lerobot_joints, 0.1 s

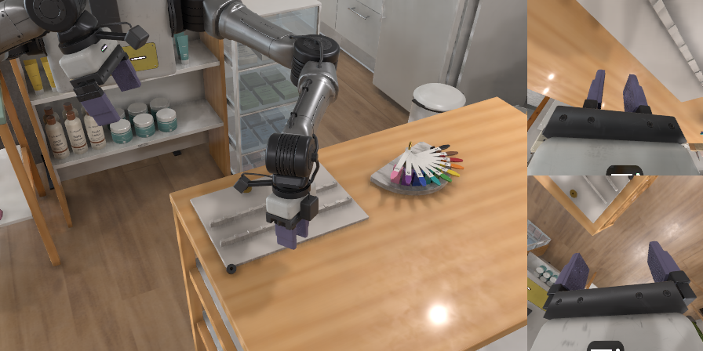R joints 102 23 -71 91 -79 94 11, 526 -26 335, 13 31 -94, 88 -47 -3, 94. L joints 84 32 -87 70 80 -81 -107, 678 233 67, 16 -1 -99, -57 81 -10, 32. Torso joints 622. Base. Camera 1290 -50 768, -72 27 -64, 35 94 0
{"right_j1.pos": 102.1, "right_j2.pos": 23.0, "right_j3.pos": -70.9, "right_j4.pos": 91.3, "right_j5.pos": -79.4, "right_j6.pos": 93.6, "right_j7.pos": 10.7, "right_grip.pos": 100, "left_j1.pos": 84.3, "left_j2.pos": 32.1, "left_j3.pos": -86.9, "left_j4.pos": 69.6, "left_j5.pos": 80.2, "left_j6.pos": -80.8, "left_j7.pos": -106.7, "left_grip.pos": 34, "t1.pos": 622.0, "forward.pos": 0.0, "left.pos": 0.0, "turn_left.pos": 0.0}

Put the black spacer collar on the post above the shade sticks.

{"right_j1.pos": 102.0, "right_j2.pos": 23.0, "right_j3.pos": -70.9, "right_j4.pos": 91.3, "right_j5.pos": -79.4, "right_j6.pos": 93.6, "right_j7.pos": 10.7, "right_grip.pos": 100, "left_j1.pos": 84.5, "left_j2.pos": 19.7, "left_j3.pos": -86.6, "left_j4.pos": 53.0, "left_j5.pos": 83.8, "left_j6.pos": -85.1, "left_j7.pos": -125.8, "left_grip.pos": 34, "t1.pos": 622.0, "forward.pos": 0.0, "left.pos": 0.1, "turn_left.pos": 0.0}
